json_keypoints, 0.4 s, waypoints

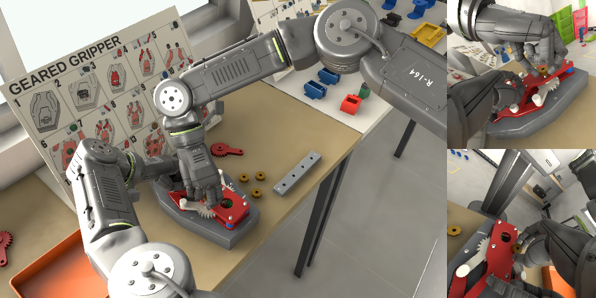R 494 -50 84, 0 0 -100, -88 48 0, 15, tips 12 26 104, 20 55 105, 5 53 105, -8 36 47, -18 35 43. L 557 -42 53, -32 -17 -93, 14 97 -22, 0, tips 27 -65 79, 24 -92 102, 4 -33 53, -8 -32 49, -19 -32 46. Base. Camera 200 315 701, 40 -57 -72, -81 -59 1
{"right": {"points": [494.0, -50.0, 203.7, 509.1, -58.2, 83.6, 478.1, -41.4, 83.7], "thumb": [11.6, 25.8, 104.0], "index": [20.3, 55.0, 105.2], "middle": [5.2, 52.5, 104.6], "ring": [-8.4, 35.8, 47.3], "little": [-18.1, 34.8, 43.0]}, "left": {"points": [595.2, -22.4, 165.3, 558.4, -32.7, 51.1, 555.7, -52.0, 55.5], "thumb": [27.1, -65.1, 79.5], "index": [24.1, -92.1, 101.7], "middle": [4.5, -33.4, 53.4], "ring": [-8.4, -31.7, 49.4], "little": [-18.6, -31.5, 45.8]}, "base": [0.0, 0.0, 0.000]}

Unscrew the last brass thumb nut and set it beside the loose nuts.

{"right": {"points": [494.5, -52.0, 208.1, 502.8, -57.0, 88.1, 485.4, -46.9, 88.1], "thumb": [13.7, 33.6, 102.2], "index": [19.2, 48.7, 104.2], "middle": [5.2, 49.5, 104.6], "ring": [-8.4, 35.8, 48.0], "little": [-18.0, 34.7, 43.9]}, "left": {"points": [595.4, -22.8, 162.5, 558.8, -31.9, 48.2, 556.1, -51.2, 52.3], "thumb": [27.0, -65.1, 79.4], "index": [21.8, -85.7, 103.7], "middle": [4.4, -33.4, 53.3], "ring": [-8.4, -31.9, 49.7], "little": [-18.2, -31.8, 46.3]}, "base": [0.1, 0.0, 0.000]}
